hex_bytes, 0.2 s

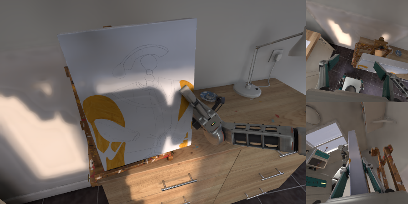R 86 262 409, -60 -80 -9, -34 16 93, 36. L -204 14 300, -18 86 48, 94 0 34, 122. Camera 602, 0 60 80, 100 0 0

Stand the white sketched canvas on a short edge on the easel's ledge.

7628738608227F583DD1A8007FF80080080080026E
